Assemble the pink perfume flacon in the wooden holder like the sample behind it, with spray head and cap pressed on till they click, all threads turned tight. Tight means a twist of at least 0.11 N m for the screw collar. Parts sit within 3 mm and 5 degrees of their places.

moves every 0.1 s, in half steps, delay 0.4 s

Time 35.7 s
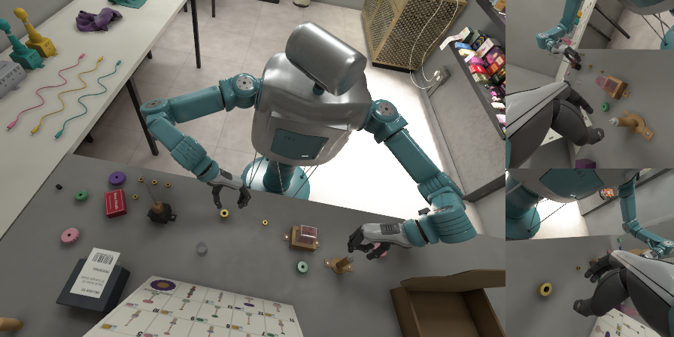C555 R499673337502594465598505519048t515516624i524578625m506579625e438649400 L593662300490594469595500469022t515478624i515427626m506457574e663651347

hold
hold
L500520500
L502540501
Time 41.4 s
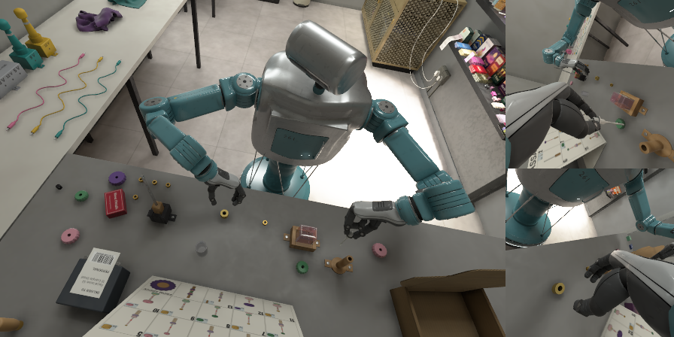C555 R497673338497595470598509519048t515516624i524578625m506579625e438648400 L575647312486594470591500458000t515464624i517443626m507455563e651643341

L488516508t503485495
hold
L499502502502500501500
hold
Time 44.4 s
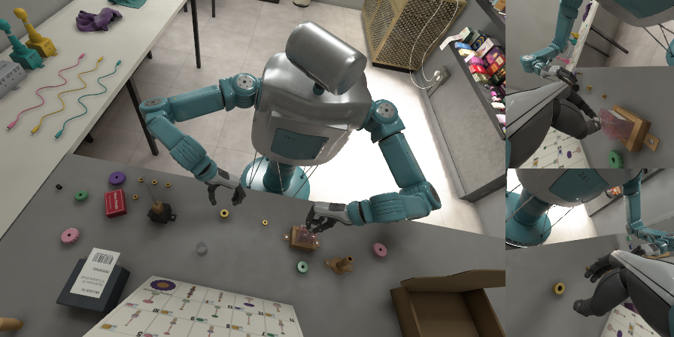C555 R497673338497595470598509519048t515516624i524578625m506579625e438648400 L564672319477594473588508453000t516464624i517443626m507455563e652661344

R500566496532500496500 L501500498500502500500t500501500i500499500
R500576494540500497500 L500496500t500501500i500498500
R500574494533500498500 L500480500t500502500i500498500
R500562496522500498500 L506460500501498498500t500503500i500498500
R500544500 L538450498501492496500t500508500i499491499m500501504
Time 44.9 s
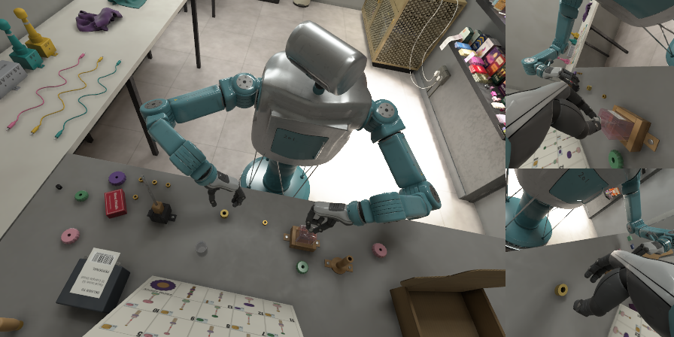C555 R497679338498598479598506520048t515516624i524578625m506579625e440651397 L564672319477594473588508453002t516466624i516442626m507455563e652661344

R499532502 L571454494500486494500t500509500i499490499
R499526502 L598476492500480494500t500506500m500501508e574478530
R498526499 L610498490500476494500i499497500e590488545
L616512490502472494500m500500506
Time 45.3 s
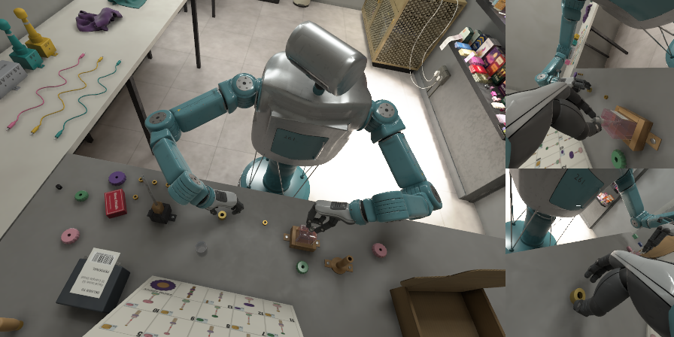C555 R497693338500600500598500521048t515515624i524578625m506579625e443656392 L566667319478594474588507453006t516468624i516440626m507455563e653657344

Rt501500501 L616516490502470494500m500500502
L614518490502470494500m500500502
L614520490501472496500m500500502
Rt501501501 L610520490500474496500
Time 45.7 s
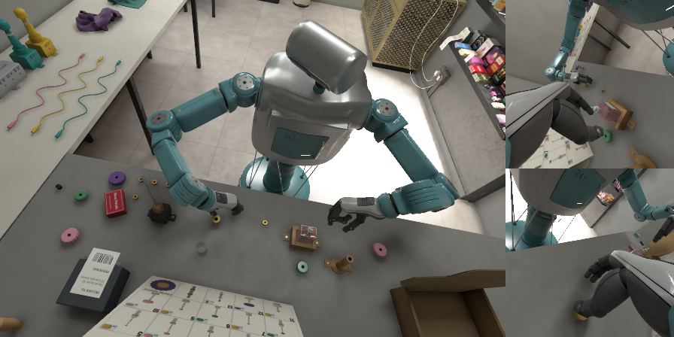C555 R497694338498600498598502520048t514515624i524578625m506579625e443656392 L587663318486595471594504467017t515475624i515430625m507457571e670654352

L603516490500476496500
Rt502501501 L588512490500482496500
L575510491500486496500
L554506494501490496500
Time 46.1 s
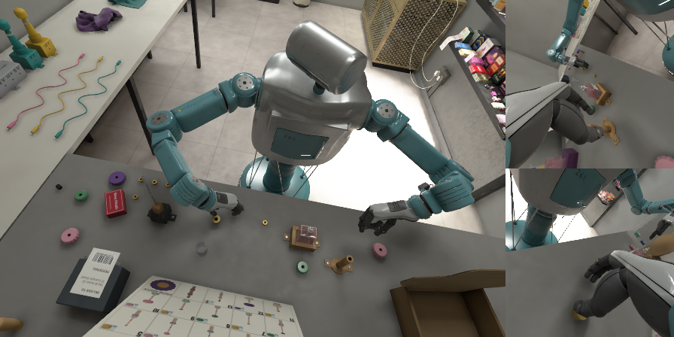C555 R497694338498600498598503520048t515515624i524578625m506579625e443656392 L615667317496595469600501491017t515476624i515430625m507457574e686653368

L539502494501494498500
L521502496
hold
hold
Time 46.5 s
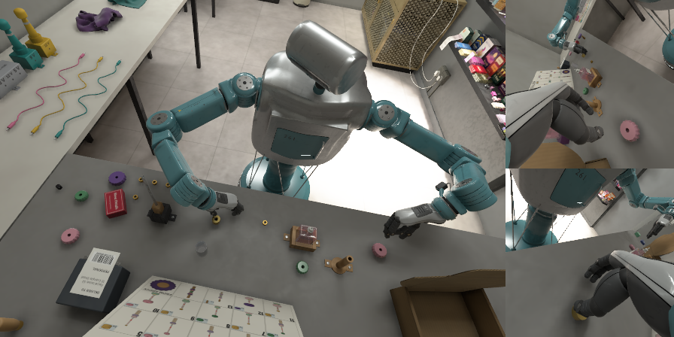C555 R497694338498600498598503520048t515515624i524578625m506579625e443656392 L630669316501595469600499501017t515476624i515431625m507457574e694649380

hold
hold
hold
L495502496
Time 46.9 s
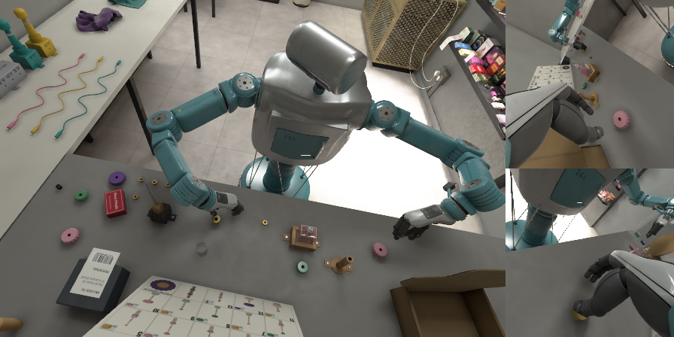C555 R497694338498600498598503520048t515515624i524578625m506579625e443656392 L635669315502595469600498502017t515476624i515431625m507457574e695648381

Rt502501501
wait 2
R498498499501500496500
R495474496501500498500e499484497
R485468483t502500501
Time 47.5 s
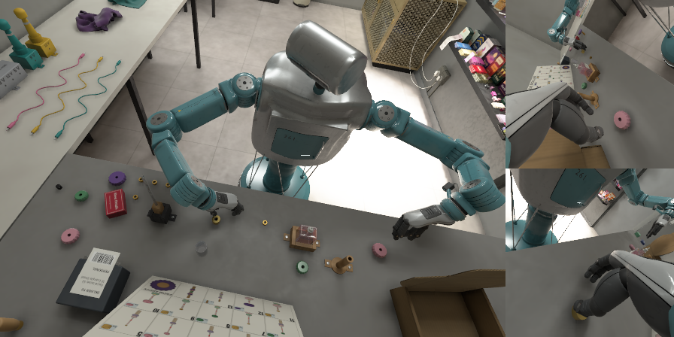C555 R497694338498600498598503520048t515515624i524578625m506579625e443656392 L634669315502595469600498502017t515476624i515431625m507457574e694648381

R473478476501500496500t499499500
R470494473504500495500
R475498477t498500499
R487498488t499500499
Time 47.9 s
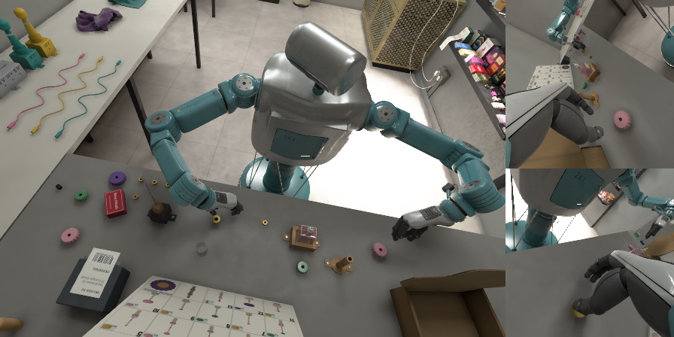C555 R496690337498600498598503520047t517516625i524578625m506579625e443654391 L634669315502595469600498502017t515476624i515431625m507457574e694648381

hold
hold
hold
hold
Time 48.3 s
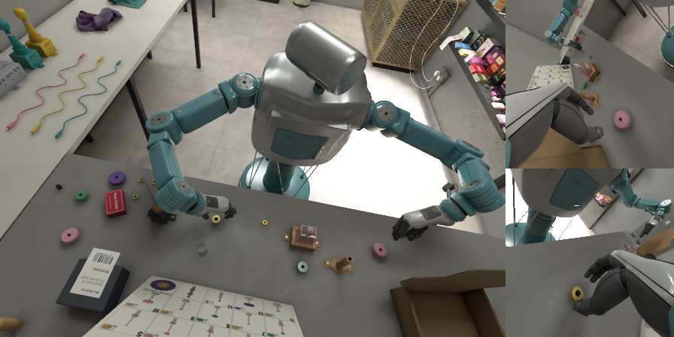C555 R491689333500600500598500520048t515515625i524578625m506579625e445653389 L634669315502595469600498502017t515476624i515431625m507457574e694648381

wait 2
R498520499
R497538501
R499542502
R499532502
R500518500
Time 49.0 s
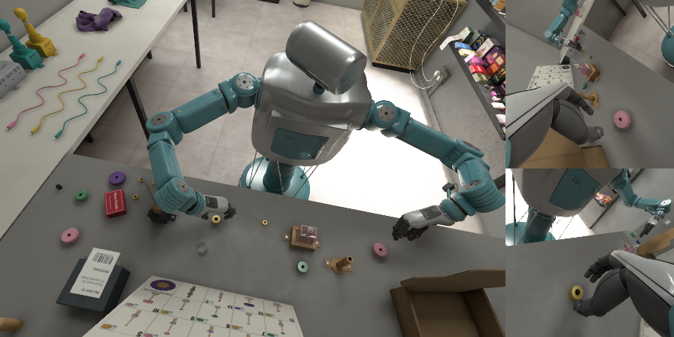C555 R491691332500600500598500520048t515515624i524578625m506579625e445654389 L634669315502595469600498502017t515476624i515431625m507457574e694648381

hold
hold
R500500500
hold
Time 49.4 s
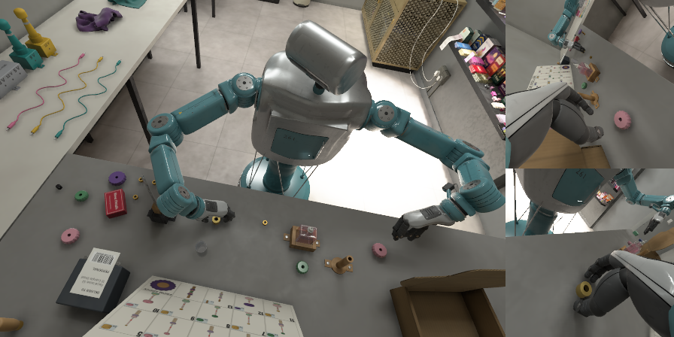C555 R490697333500600500598500520048t515515624i524578625m506579625e445657390 L634669315502595469600498502017t515476624i515431625m507457574e694648381

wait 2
Rt500505500i500495500m500495500
hold
Rt500505500i500495500
Rt500504500i500495500m500495500
Rt500504500i500495500
Rt500504500i500495500m500495500
Rt500504500i500495500m500495500
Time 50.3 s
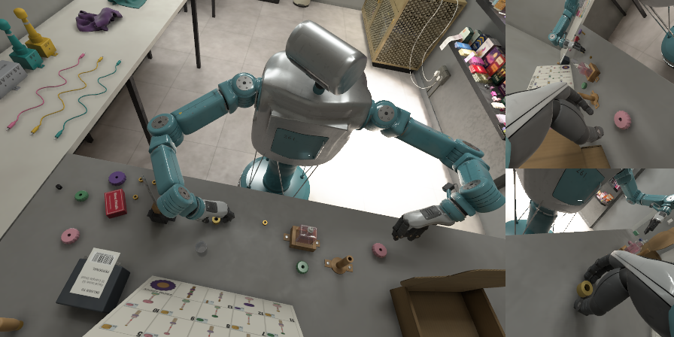C555 R490697333500600500598500520039t515520624i524573625m506574625e445657390 L634669315502595469600498502017t515476624i515431625m507457574e694648381

Rt500504500i500495500m500495500
Rt500504500i500495500m500495500
Rt500504500i500495500m500495500
Rt499500500i500499500m500495500
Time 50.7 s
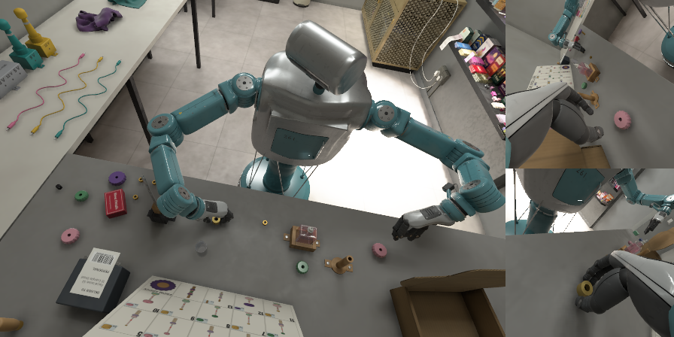C555 R490697333500600500598500520029t515524624i524567626m506568625e445657390 L634669315502595469600498502017t515476624i515431625m507457574e694648381

Rt500502500i500498500m501500500
Rt501511497i499495498m500497498
Rt502521494i499490497m500494497
Rm499493497
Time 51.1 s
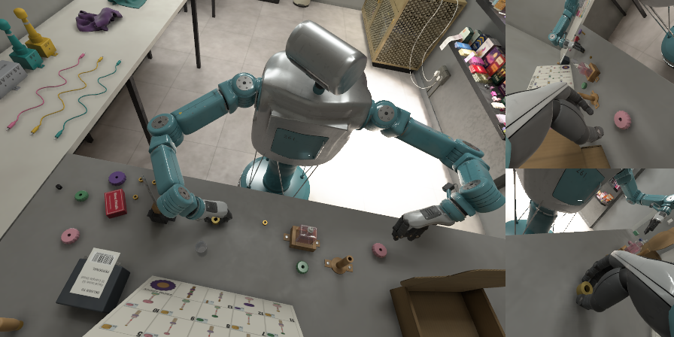C555 R490697333500600500598500520023t515526625i524563626m506564625e445657390 L634669315502595469600498502017t515476624i515431625m507457574e694648381

Ri498490497m500492497
Rm500491497
Rt501518495i498490497
R500490500498500499500t501519494
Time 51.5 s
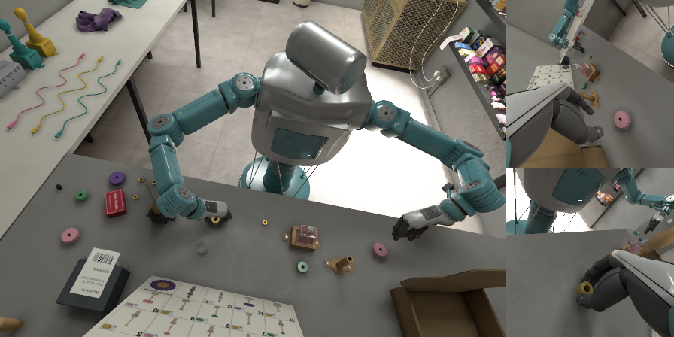C555 R490697333500600500598500520020t516528624i524562626m506563625e445657390 L634669315502595469600498502017t515476624i515431625m507457574e694648381

R502472501
R509446499493496501500m499491496
R525424497486492503500e497468490
R545414494480490503500e502466484 Le502494501
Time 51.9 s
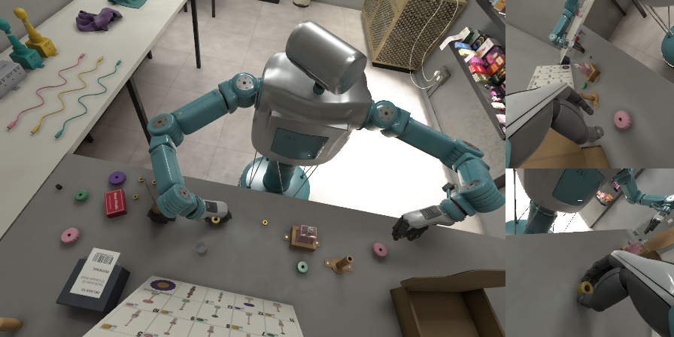C555 R491696333500600500598500520019t516528624i524562626m507563625e445657390 L634669315502595469600498502017t515476624i515431625m507457574e694648381

R566418492478486502500t501517495m500492497e512470475
R582426490477484499500
R591438487477482497500
R599450484482482497500
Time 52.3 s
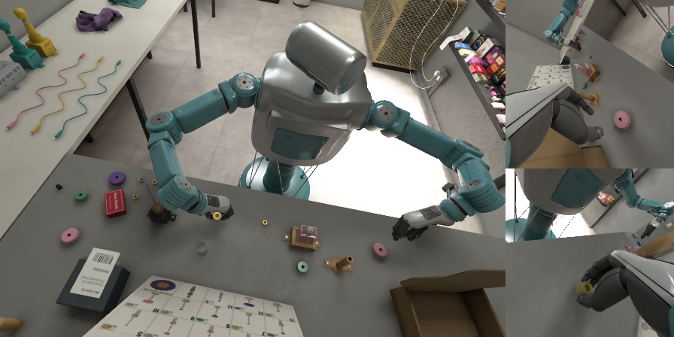C555 R494684332499600492597503524019t516529624i524562626m506563625e445651388 L634669315502595469600498502017t515476624i515431625m507457574e695648381

R604458481491482496500
R605464480499480497500
R608472478507480499500e586474431
R610478477514482501500e600468432
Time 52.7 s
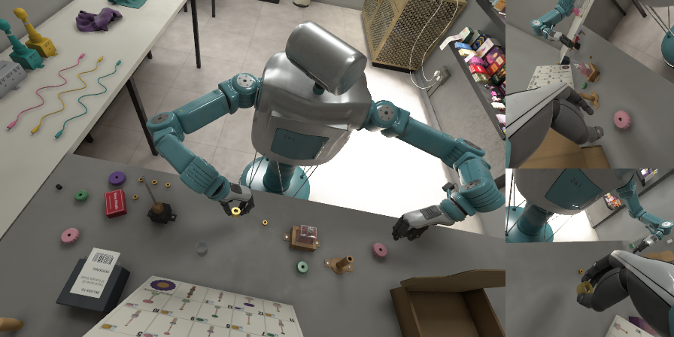C555 R512669329501597476594507534019t516528624i524562626m506563625e452647379 L634669315502595469600498502017t515476624i515431625m507457574e695647381

R611482475520484504500t502519494i498489496m500491496e616468437
R607488476522484504500t502522493i497488496m500490496e625470447
R600496477521486506500t502524492i497487495m500489495
R587504481517490507500 L500500500
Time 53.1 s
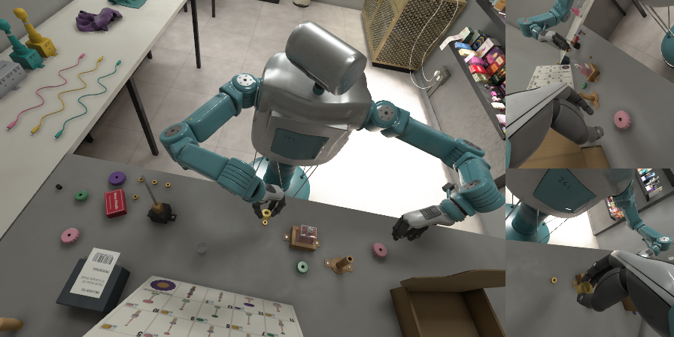C555 R534662325506597478588506547019t516528624i524562626m506563625e470641364 L634669315502595469600498503017t515476624i515431625m507457574e695647381

R571514485512494507500
R548520489509496504500e565486494
R524524494e527492498
R508518497t502522493i498489496m499491496
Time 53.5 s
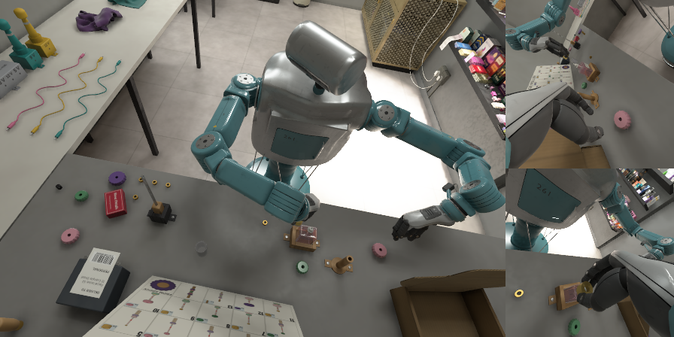C555 R558661320502600496582501558019t516528624i524562625m507562625e496636355 L634669315502595469600498502017t515476624i515431625m507457574e695647381

R501508498500500500500t502517495i499491497m499493497
hold
hold
hold
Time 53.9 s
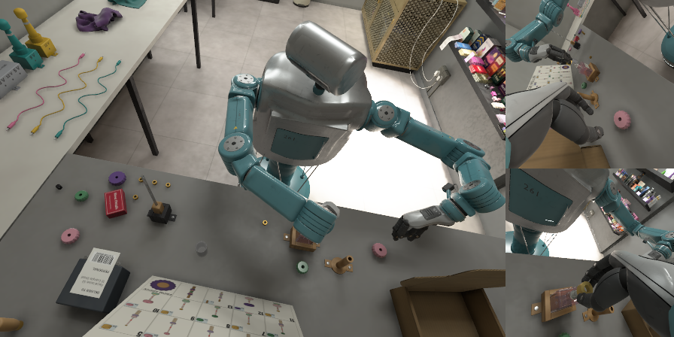C555 R565665319500600500581499559019t516528624i524562625m506562625e505634354 L634669315502595469600498502017t515476624i515431625m507457574e695647381

hold
hold
hold
R499500502
hold
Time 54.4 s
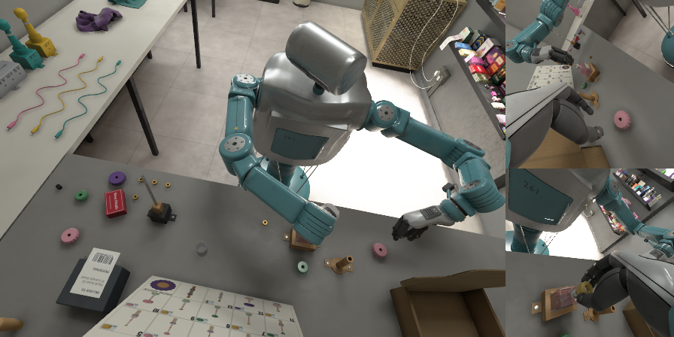C555 R565665319500600500580500559019t516528624i525562625m506562625e505634354 L634669315502595469600498502017t515476624i515431625m507457574e695647381

R497504501
R497508501
R499510502
R500512500
R500512500
R500512500
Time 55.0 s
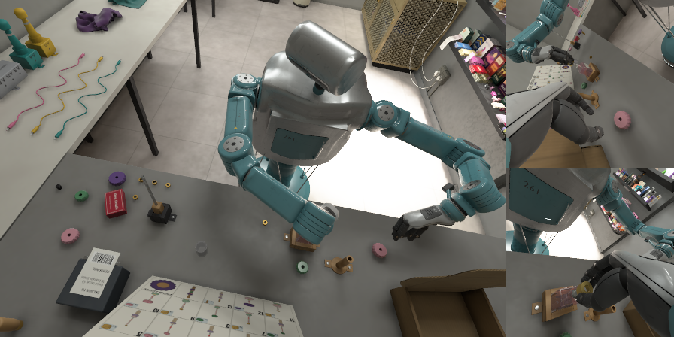C555 R564666319500600500580500559019t516528624i525562625m506562625e504635354 L634669315502595469600498502017t515476624i515431625m507457574e695647381

R500512500
R500512500
R500512500
R500510500t500518495m500493498
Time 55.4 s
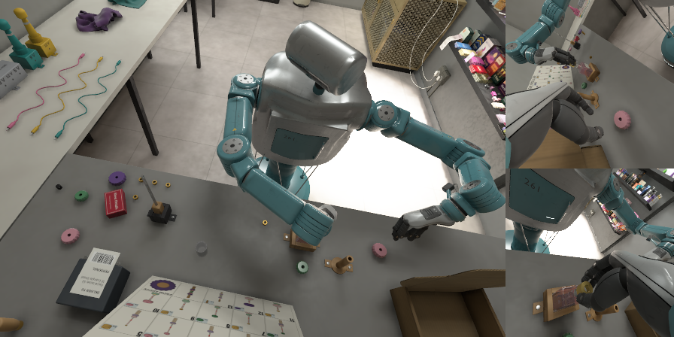C555 R564669319500600500580500559019t516528624i525562625m506562625e504637354 L634669315502595469600498502017t515476624i515431625m507457574e695647381

R500510500
R500510500
R500510500
R500508500
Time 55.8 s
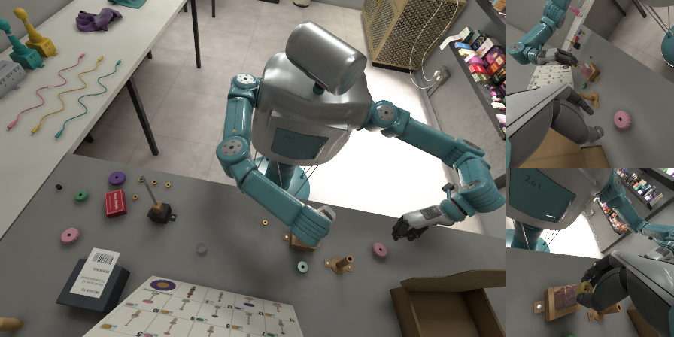C555 R564671319500600500580500559019t516528624i525562625m506562625e503638354 L634669315502595469600498502017t515476624i515431625m507457574e695647381

R500508500t502518494i498490497m500491496
R498508499t503521493i497489496m500490495
R498508499t503523492i497488496m500489495
Rt503524492i497487496m500488495
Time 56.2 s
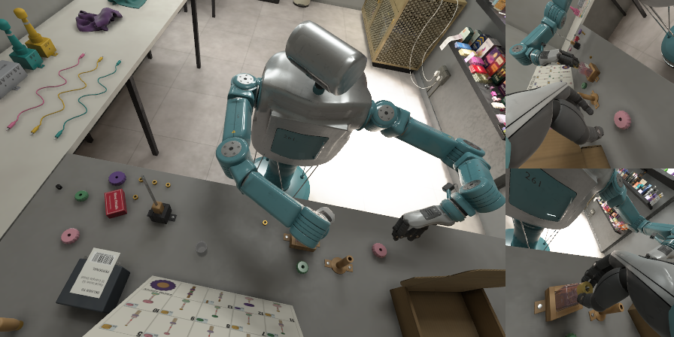C555 R564672319500600500581500559019t515528624i525562625m506563626e503639354 L634669315502595469600498502017t515476624i515431625m507457574e695647381

R500508500
hold
hold
R498506499
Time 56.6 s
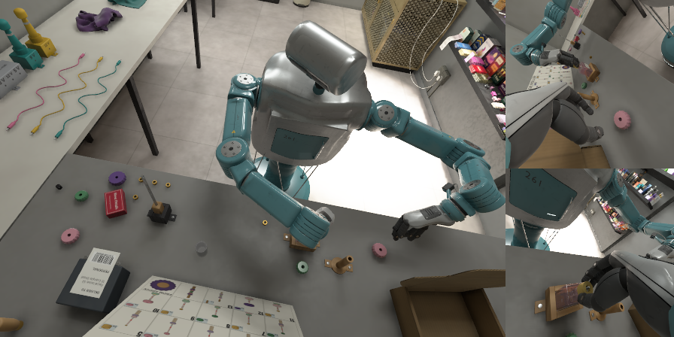C555 R564673319500600500580500559019t515529624i524562625m506563625e503639354 L634669315502595469600498502017t515476624i515431625m507457574e695647381

R498504499
R500506500
R500508500
hold
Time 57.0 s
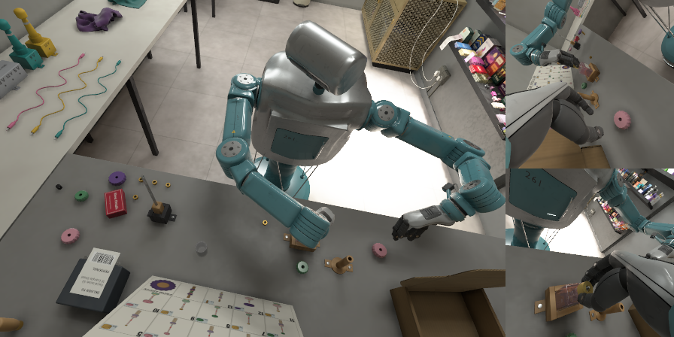C555 R564673319500600500581500559019t514529624i524562626m507563625e503639354 L634669315502595469600498502017t515476624i515431625m507457574e695647381

Rt504523492m499488494
hold
hold
R499508497500544500500
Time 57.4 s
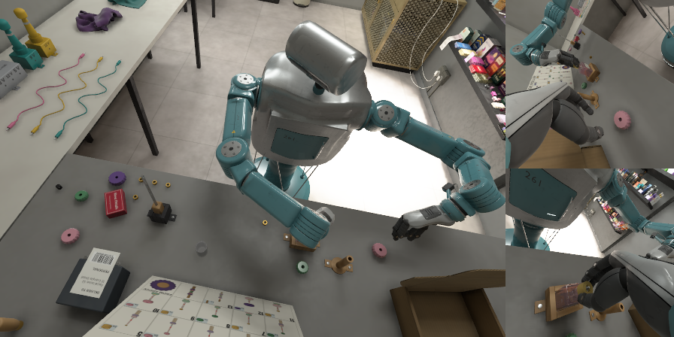C555 R564673319500600500581500559019t514529624i524562626m507563625e503639354 L634669315502595469600498502017t515476624i515431625m507457574e695647381

R499508497499588502500e400512514
R498506499498608499500e390500521
R500502500499608497500
R500500500500604496500
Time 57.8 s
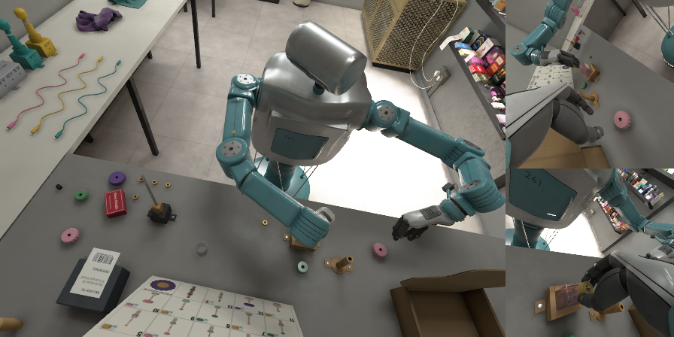C555 R564673319499600500586500550019t515529624i524562626m506563625e500640355 L634669315502595469600498502017t515476624i515431625m507457574e695647381

R500500500501600498500
R500500500501600498500
R500500500501600498500
R500500500501602498500
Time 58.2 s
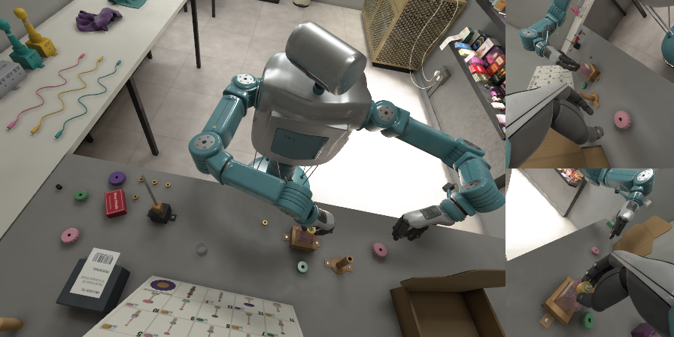C555 R564674319499600499597501476019t516528624i524562626m506562624e481638359 L634669315502595469600498502017t515476624i515431625m507457574e695647381

R501500498501606498500
R501500498500608500500
R500500500500608500500
R500500500500610500500t502524492m500490496
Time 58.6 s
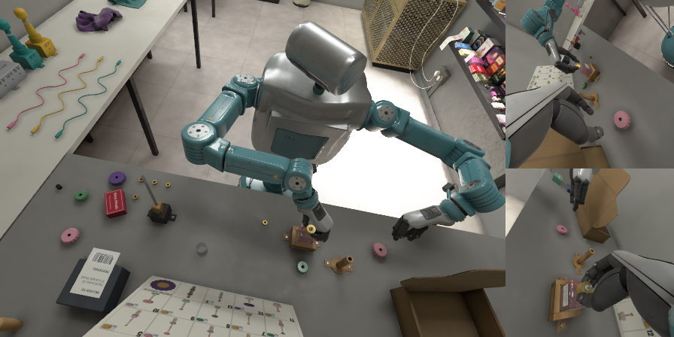C555 R564674319500600501549501413019t516528624i524562626m506562624e480630360 L634669315502595469600498502017t515476624i515431625m507457574e695647381

R500500500500610500500e601474491
R500500500500610500500e601460501
R500500500500610500500
R499500502499596502500e587500504
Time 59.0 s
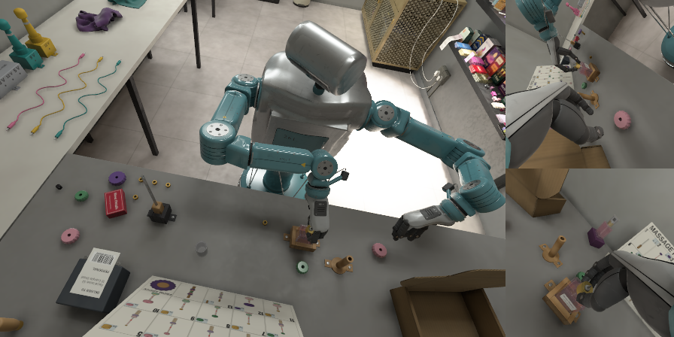C555 R564674319500600500483500401019t516528624i524562626m506562624e495626356 L634669315502595469600498502017t515476624i515431625m507457574e695647381

R499502502500572500500
R500500500500544500500
R500500500t501521494i498489496m499492497
R500500500500504500500t500517495i499490497m499493498
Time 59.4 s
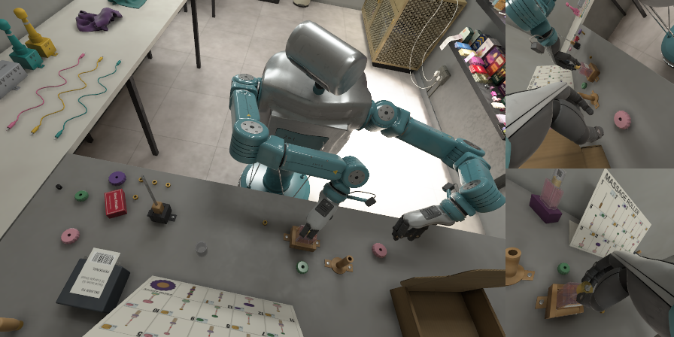C555 R564674319500600500420500440019t516528624i524562626m507562624e515622357 L634669315502595469600498503017t515476624i515431625m507457574e695647381

hold
Rt501516495i498491497m500494498
Rt500508498i499496499m500497499
R500500500500500500500t500499500i499500500m500500499
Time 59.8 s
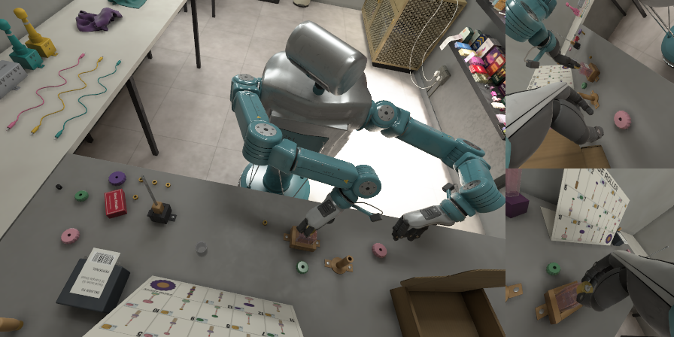C555 R564674319500600500410500457019t516528624i524562626m506562625e520623357 L634669315502595469600498502017t515476624i515431625m507457574e695647381

R500500500500502500500i500501500m500501500
Rt500499500i500502500m500502500
R500500500500474500500t500499500i500502500m500502500
R500500500500430500500t500497500i500504500m500504500
R500500500500400500500m500504500e416478499
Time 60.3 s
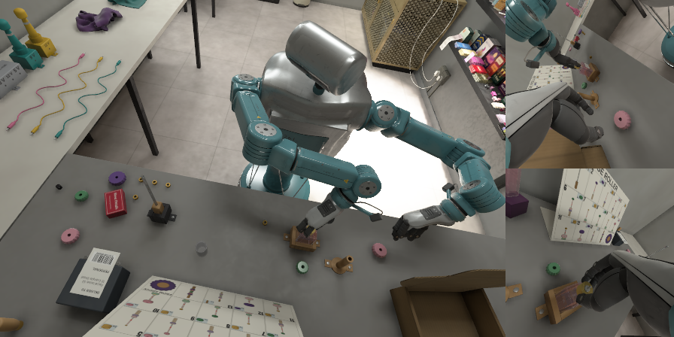C555 R564674319500600500410500457022t516526625i524563626m506563625e520623357 L634669315502595469600498502017t515476624i515431625m507457574e695647381

R500502500502390501500t500499500i500504500m500502500
R502502501502390501500m500501500
R501500503500390500500t500501500e397508510
R499500502500390500500
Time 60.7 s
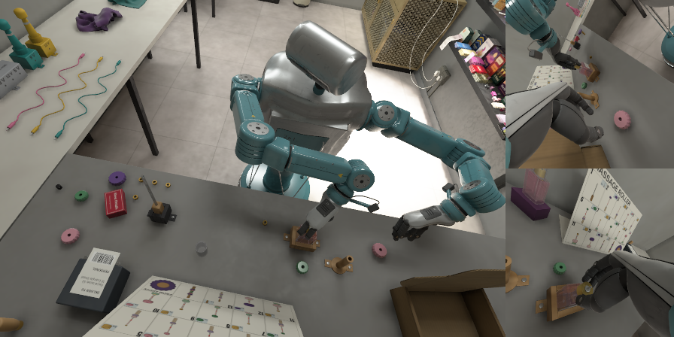C555 R564674319500600500435500424028t516524625i524566626m506567625e510621357 L634669315502595469600498502017t515476624i515431625m507457574e695647381

R498500499500390500500
R499500497503392499500m501501501e424530517
R498500499503396499500
R501500498501400498500m500501500
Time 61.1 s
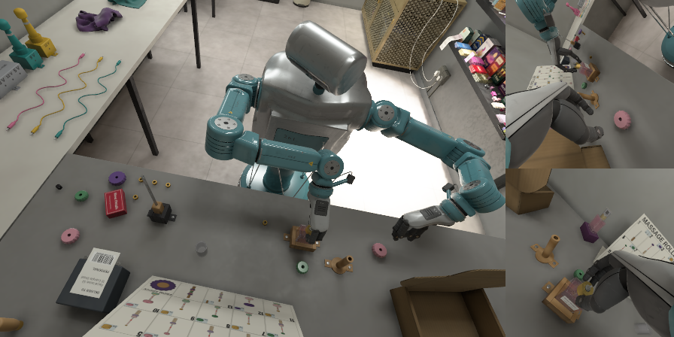C555 R564674319499600500509500400030t516524625i524569626m506568625e490622359 L634669315502595469600498502017t515476624i515431625m507457574e695647381

R501500498501402498500
R501500498500404500500
R500500500500400500500
R500502500500396500500
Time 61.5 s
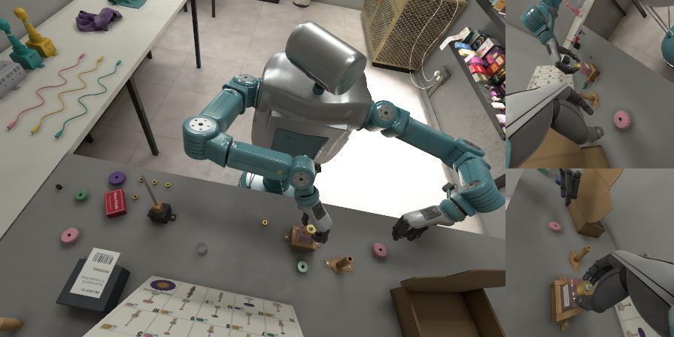C555 R564674320499600500575501434030t516524625i524569626m507569626e478629361 L634669315502595469600498502017t515476624i515431625m507457574e695647381

R500502500500392500500
R500500500498392499500e598500477
R502500501498410499500
R500498500497436501500
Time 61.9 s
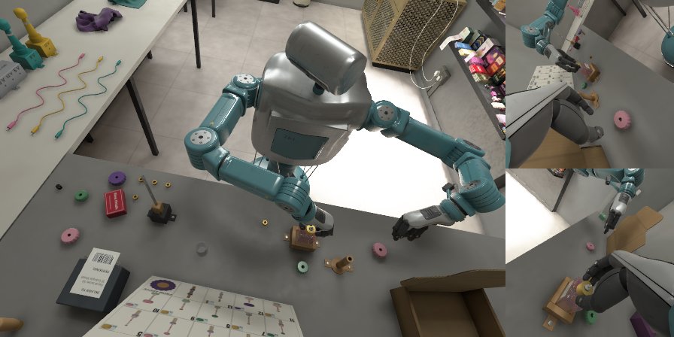C555 R564674319500600501600500500030t516524625i524569626m506569625e484639358 L634669315502595469600498502017t515476624i515431625m507457574e695647381

R500500500499466502500
hold
hold
hold
